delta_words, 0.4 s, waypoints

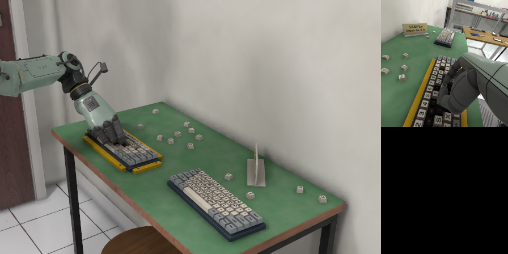R -198 625 1305, 36 91 19, 46 0 -89, 3, tips 23 40 129, 24 70 131, 8 54 76, -14 52 67. Base. Camera 650, 0 41 91, 100 -1 0

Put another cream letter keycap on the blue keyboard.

R down 2 tipaway 0 open 1t500499500i500501500m500500500r500499501 B500500500
